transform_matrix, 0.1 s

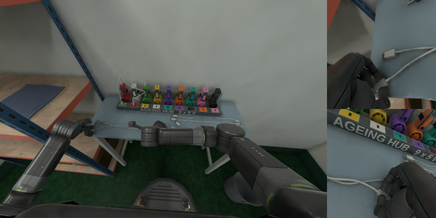R 397 67 3, 6 12 -99, 92 -38 1, 0, tips 17 37 105, 19 57 108, 7 43 69, -10 40 61, -21 39 55. L 387 450 0, -4 9 -99, -91 -41 0, 3, tips 18 -34 106, 18 -61 107, 7 -43 68, -10 -40 60, -21 -40 54. Base. Camera 90 7 579, 65 4 -76, 5 -100 0
right matrix: 0.379 0.923 0.057 0.397 0.915 -0.384 0.124 0.067 0.137 0.005 -0.991 0.003; gripper: 0.000; thumb: 0.017 0.037 0.105; index: 0.019 0.057 0.108; middle: 0.007 0.043 0.069; ring: -0.010 0.040 0.061; little: -0.021 0.039 0.055
left matrix: 0.408 -0.912 -0.043 0.387 -0.907 -0.410 0.094 0.450 -0.103 0.000 -0.995 0.000; gripper: 0.003; thumb: 0.018 -0.034 0.106; index: 0.018 -0.061 0.107; middle: 0.007 -0.043 0.068; ring: -0.010 -0.040 0.060; little: -0.021 -0.040 0.054
base: 0.000 0.000 0.000

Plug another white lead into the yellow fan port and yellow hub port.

right matrix: 0.274 0.961 0.045 0.397 0.956 -0.277 0.096 0.064 0.105 0.017 -0.994 0.021; thumb: 0.019 0.044 0.102; index: 0.021 0.048 0.102; middle: 0.007 0.043 0.066; ring: -0.010 0.040 0.058; little: -0.021 0.040 0.053
left matrix: 0.336 -0.941 -0.035 0.389 -0.935 -0.337 0.106 0.448 -0.111 -0.003 -0.994 0.017; gripper: 0.000; thumb: 0.020 -0.051 0.097; index: 0.021 -0.045 0.097; middle: 0.007 -0.043 0.065; ring: -0.010 -0.041 0.058; little: -0.021 -0.040 0.053
